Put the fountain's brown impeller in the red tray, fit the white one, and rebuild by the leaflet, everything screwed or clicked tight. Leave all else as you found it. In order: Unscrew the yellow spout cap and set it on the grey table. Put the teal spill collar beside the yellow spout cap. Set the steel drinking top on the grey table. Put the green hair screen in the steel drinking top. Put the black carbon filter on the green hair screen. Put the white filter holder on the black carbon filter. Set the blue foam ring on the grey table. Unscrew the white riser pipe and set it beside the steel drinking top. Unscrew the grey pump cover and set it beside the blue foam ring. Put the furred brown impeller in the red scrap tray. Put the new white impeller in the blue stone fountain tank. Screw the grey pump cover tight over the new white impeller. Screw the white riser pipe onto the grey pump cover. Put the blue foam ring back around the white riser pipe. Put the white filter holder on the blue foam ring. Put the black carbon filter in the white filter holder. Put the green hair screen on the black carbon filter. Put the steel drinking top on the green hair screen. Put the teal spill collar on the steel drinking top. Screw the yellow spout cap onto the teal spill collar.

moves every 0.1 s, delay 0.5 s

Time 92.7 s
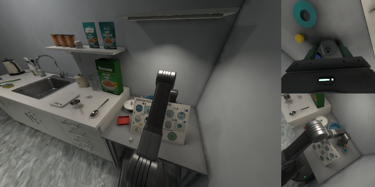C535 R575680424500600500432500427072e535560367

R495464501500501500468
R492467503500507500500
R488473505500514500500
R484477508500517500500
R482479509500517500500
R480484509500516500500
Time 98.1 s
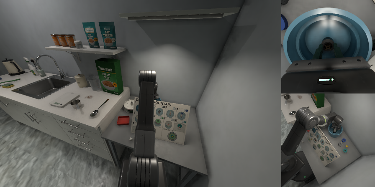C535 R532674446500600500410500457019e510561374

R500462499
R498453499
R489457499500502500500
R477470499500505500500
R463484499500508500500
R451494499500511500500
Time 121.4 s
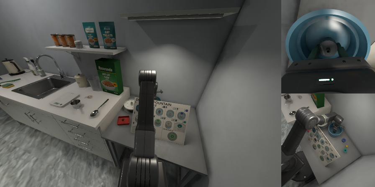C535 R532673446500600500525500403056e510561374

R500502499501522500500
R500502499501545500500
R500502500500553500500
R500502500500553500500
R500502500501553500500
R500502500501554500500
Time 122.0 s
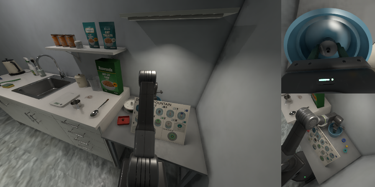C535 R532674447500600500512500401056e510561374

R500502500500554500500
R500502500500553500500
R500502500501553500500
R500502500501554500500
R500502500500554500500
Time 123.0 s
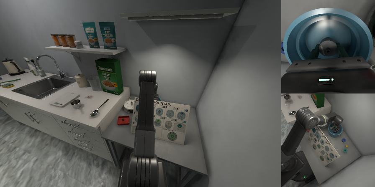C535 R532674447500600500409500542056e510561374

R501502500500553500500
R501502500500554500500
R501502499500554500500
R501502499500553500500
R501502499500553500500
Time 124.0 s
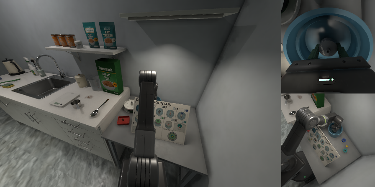C535 R532674447500600500578500562056e511561374

R500502499500502500500
hold
hold
R500498499500496500500
R500498499500478500500
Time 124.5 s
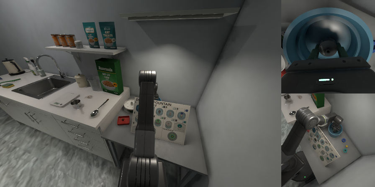C535 R532674447500600500600500509066e510562374

R500499499500458500500
R500498499500450500500
R500498499500449500500
R500498500500448500500
R500499499500448500500
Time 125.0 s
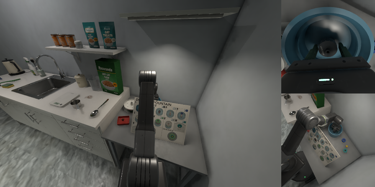C535 R532675446500600500595500532069e510562374

R500499499500449500500
R500499499500449500500
R499499499500448500500
R499499499500448500500
R500499500500448500500
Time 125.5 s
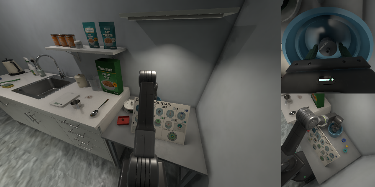C535 R532674446500600500534500594069e510561374

R500499499500449500500
R500500499500449500500
R500499499500448500500
R500499499500448500500
R500499499500449500500
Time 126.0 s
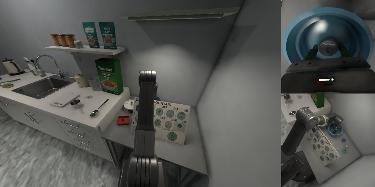C535 R532674447500600500432500574069e510561374

R500500499500449500500
R500500499500448500500
R500499500500448500500
R499499500500448500500
R499499499500449500500
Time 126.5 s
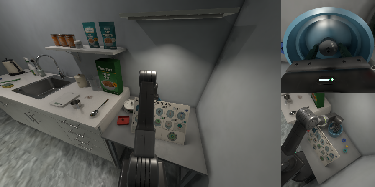C535 R532674446500600500401500484069e510561374

R500499499501449500500
R500499499501448500500
R500499499500448499500
R500499499500449499500
R500499499500449500500
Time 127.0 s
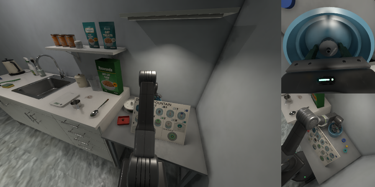C535 R532674447500600500460500408069e510562374

R500499499500448500500
R500499499500452500500
R499499499500471500500
R500499499500490500500
hold
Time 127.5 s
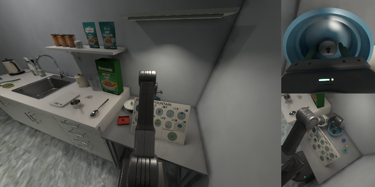C535 R532674446500600500555500417069e510561374

R500500500500500500460
R499500500500500500460
R499499499500500500460
hold
R500499499501501500460
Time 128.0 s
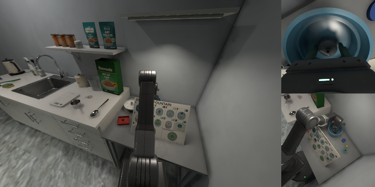C535 R532674446500600500582500442069e510561374

R500499499501500500490
R500499499500500500490
R500499499500500500490
hold
hold
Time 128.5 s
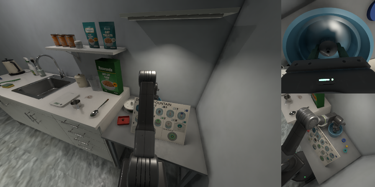C535 R532674447500600500581500442056e510561374

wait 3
R500500499500523500500
R500500499500545500500
R500501499500551500500
R500501499501552500500
R500501499501553500500
R500502499501553500500
R500502500501552500500
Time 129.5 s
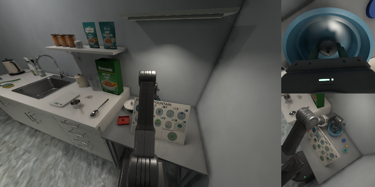C535 R532674447500600500565500424056e510561374

R500502500501552500500
R500502500501552500500
R500502500501553500500
R500502500501553500500
R500502500501552500500
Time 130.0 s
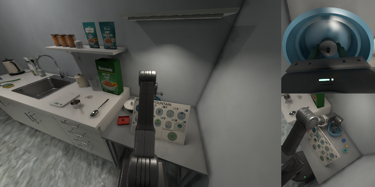C535 R532674447500600500471500404056e510562374

R500502500500552500500
R500502500500553500500
R501502500500553499500
R501502500500552499500
R501502500500552500500
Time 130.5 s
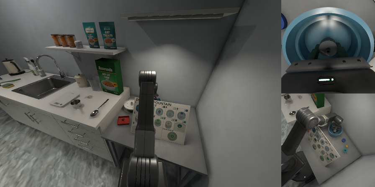C535 R532674447500600500404500474056e510562375

R501502500500552499500
R501502500500552499500
R501502500500553500500
R501502500500553500500
R501502499500552499500
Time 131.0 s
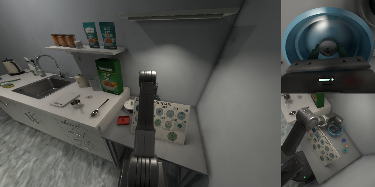C535 R532675447500600500426500567056e511562375

R501502499500552500500
R501502499500549500500
R501502499500531500500
R499501500500512500500
hold
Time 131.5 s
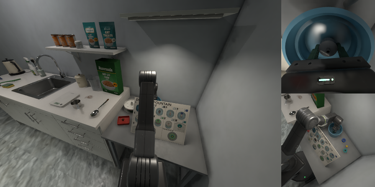C535 R532675447500600500518500598056e510562375

hold
R500501500500502500516
hold
hold
hold
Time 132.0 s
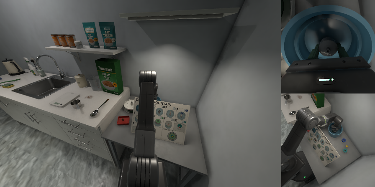C535 R532675447500600500567500574056e510562375

hold
hold
hold
hold
R499488499
R499476499
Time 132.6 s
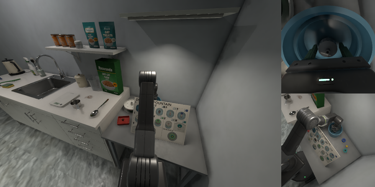C535 R532676447500600500568500573072e510562375

R500463499
R499456500500500500468
R493462503500497500500
R486475505500493500500
R479488510500488500500
R474494513500483500500
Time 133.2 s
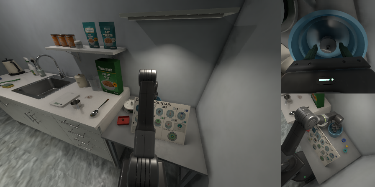C535 R532666446500600500568500573072e510557371

R470497514500481500500
R469498515500482500500
R469498515500482500500
R471498514500482500500
R477499511500484500500
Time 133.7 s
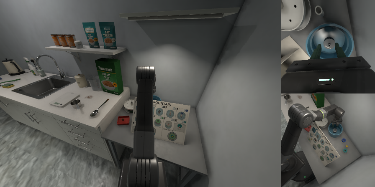C535 R523654451500600500554500584040e505554369

R483501508500486500500
R488505506500492501500
R491508504
R495505501
R499501499501500500500
